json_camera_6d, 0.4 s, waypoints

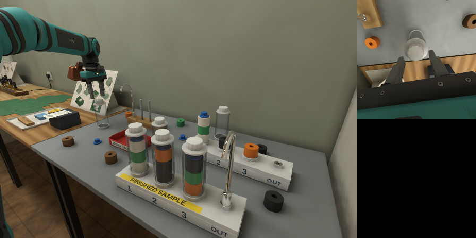R -411 -122 893, 1 93 37, -46 34 -82, 52. Camera 396, -1 -93 -37
{"arm": {"position": [-0.411, -0.122, 0.893], "rotation": [0.886, 0.164, -0.433, -0.463, 0.336, -0.820], "gripper": 0.052}}

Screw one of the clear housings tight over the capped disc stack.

{"arm": {"position": [-0.408, -0.122, 0.892], "rotation": [0.886, 0.165, -0.434, -0.464, 0.336, -0.820], "gripper": 0.052}}
